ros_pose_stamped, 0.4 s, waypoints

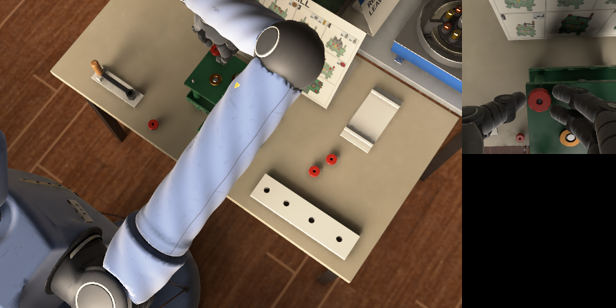R 732 33 981, -1 0 -100, -9 -100 0, 34, tips 0 -29 177, 15 27 178, -15 27 178. Base. Camera 196 -504 2509, 19 20 -96, 59 -81 -5
pose: {position: {x: 0.7318, y: 0.0333, z: 0.9810}, orientation: {x: -0.999, y: 0.046, z: 0.006, w: 0.002}}
gripper: {position: 0.0337}
thumb: {thumb_x: 0.0000, thumb_y: -0.0290, thumb_z: 0.1769}
index: {index_x: 0.0152, index_y: 0.0274, index_z: 0.1779}
middle: {middle_x: -0.0152, middle_y: 0.0271, middle_z: 0.1780}
base: {forward: 0.0000, left: 0.0000, turn_left: 0.000}

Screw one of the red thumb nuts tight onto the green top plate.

pose: {position: {x: 0.7307, y: 0.0331, z: 0.9824}, orientation: {x: -0.967, y: -0.254, z: 0.004, w: 0.001}}
thumb: {thumb_x: 0.0000, thumb_y: -0.0285, thumb_z: 0.1760}
index: {index_x: 0.0152, index_y: 0.0270, index_z: 0.1786}
middle: {middle_x: -0.0152, middle_y: 0.0274, middle_z: 0.1781}
base: {forward: 0.0000, left: -0.0001, turn_left: 0.000}
